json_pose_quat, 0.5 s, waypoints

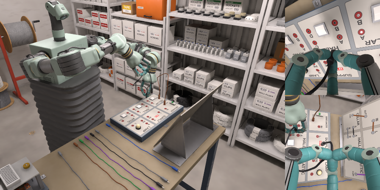R 515 126 357, 41 51 -76, 78 -63 0, 0, tips 0 -9 133, 6 4 133, -6 3 134. L 452 253 131, -5 -27 -96, 7 96 -27, 7, tips 0 9 146, 11 -6 146, -11 -6 146. Base. Camera 1012 -832 841, -41 76 -50, 88 47 -1
{"right": {"position": [0.515, 0.126, 0.357], "rotation": [0.152, -0.846, -0.404, -0.313], "gripper": 0.000, "thumb": [0.000, -0.009, 0.133], "index": [0.006, 0.004, 0.133], "middle": [-0.006, 0.003, 0.134]}, "left": {"position": [0.452, 0.253, 0.131], "rotation": [0.021, -0.039, -0.989, 0.138], "gripper": 0.007, "thumb": [0.000, 0.009, 0.146], "index": [0.011, -0.006, 0.146], "middle": [-0.011, -0.006, 0.146]}, "base": [0.000, 0.000, 0.000]}

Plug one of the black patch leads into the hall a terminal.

{"right": {"position": [0.517, 0.118, 0.307], "rotation": [0.154, -0.839, -0.426, -0.302], "thumb": [0.000, -0.002, 0.129], "index": [-0.001, -0.001, 0.127], "middle": [0.004, -0.002, 0.127]}, "left": {"position": [0.452, 0.258, 0.091], "rotation": [0.019, -0.038, -0.990, 0.135], "gripper": 0.009, "thumb": [0.000, -0.008, 0.136], "index": [-0.014, 0.005, 0.129], "middle": [0.014, 0.006, 0.129]}}
